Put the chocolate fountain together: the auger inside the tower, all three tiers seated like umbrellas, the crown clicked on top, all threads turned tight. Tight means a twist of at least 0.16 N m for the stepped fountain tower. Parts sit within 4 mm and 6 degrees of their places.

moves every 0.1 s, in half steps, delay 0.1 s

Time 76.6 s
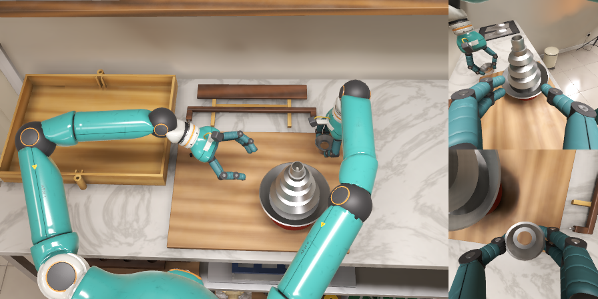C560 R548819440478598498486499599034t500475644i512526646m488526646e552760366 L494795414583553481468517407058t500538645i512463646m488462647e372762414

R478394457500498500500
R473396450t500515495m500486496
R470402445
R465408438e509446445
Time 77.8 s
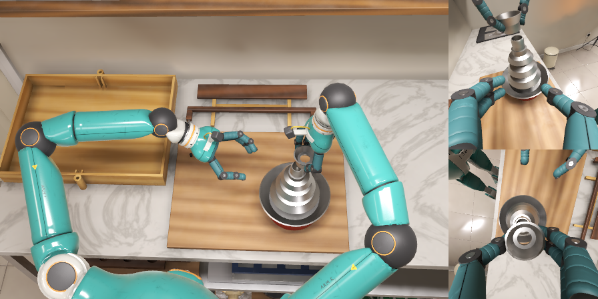C560 R530782407479598497485499599035t500475644i512526646m488526647e562739338 L494795414583553481468517407058t500538645i512463646m488462647e372762414

hold
R494500497502500500500
R489502496e507506495
R483506495505500497500e511510494 L500500500
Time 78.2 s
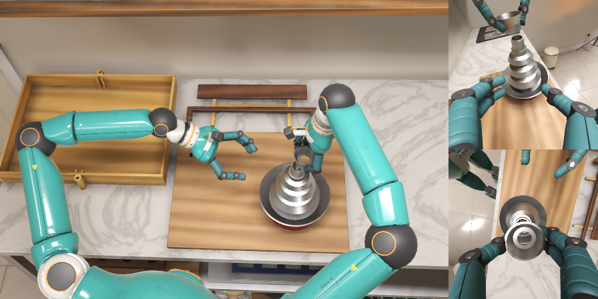C560 R529782407479598498484498599035t500475644i512526646m488526647e563740337 L494795414583553481468517407058t500538645i512463646m488462647e372762414

R479514494507500495500e510508492
R485524495
R494530497
R500528500
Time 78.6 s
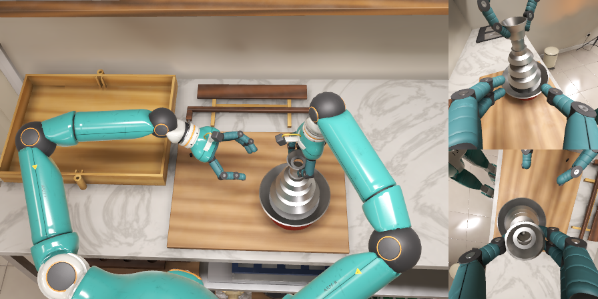C560 R526786405481598502484495599035t500475644i512526646m488526647e565742336 L494795414583553481468517407058t500538645i512463646m488462647e372762414

R500522500
R500516500
R500516500
Rt500516496i500486496m500484496
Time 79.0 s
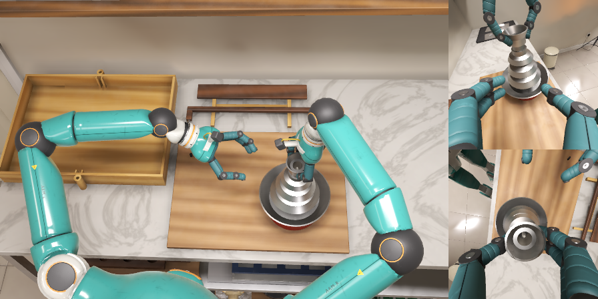C560 R526788406481598502484494599034t500475644i512526646m488526646e565743336 L493795414583553482468517407058t500538645i512463646m488462647e372762414

hold
Rt500517495i500485496m500483495
Rm500484495
Ri500486496
R500510500t500516495m500485496
R500506500
R500504500500500500500
R500500500
R500498500t500518495i500485496m500484496
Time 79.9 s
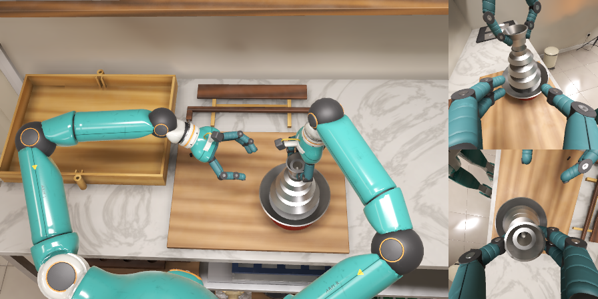C560 R526788406481598503484494599034t500474644i512526646m488526646e565743336 L494795414583553481468517407058t500538645i512463646m488462647e372762414

R500496500
R500494500
hold
Rt500516495i500486496m500486496
Rt500514495i500487496m500487496
R500498500t500510497i500491497m500490497
Rt500504499i500497499m500497499
R500500500t500499500i500501500m500501500
Rt500498500i500502500m500502500
Rt500497500i500503500m500503500
